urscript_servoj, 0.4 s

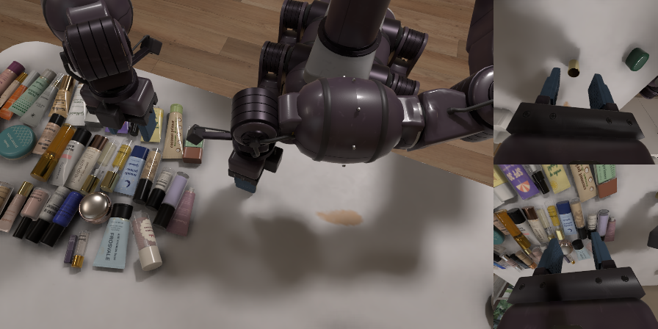R joints 77 66 -38 95 77 -99 35, 728 -301 891, 0 0 -100, -11 99 0, 49. L joints 97 23 -65 76 69 -92 158, 697 -92 801, -1 0 -100, -100 6 1, 49. Torso joints 118. Camera 1011 0 1423, -46 -15 -88, -34 94 2
servoj([1.3473, 1.1487, -0.6672, 1.6661, 1.3382, -1.7362, 0.6157]) # right
rq_move(122) # right
servoj([1.7009, 0.3929, -1.1365, 1.3203, 1.2033, -1.5978, 2.7555]) # left
rq_move(122) # left
set_torso([0.118])

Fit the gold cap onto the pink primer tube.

servoj([1.3474, 1.1476, -0.6679, 1.6643, 1.3377, -1.7359, 0.6148]) # right
rq_move(136) # right
servoj([1.6979, 0.3844, -1.1338, 1.2996, 1.1972, -1.5934, 2.7769]) # left
rq_move(130) # left
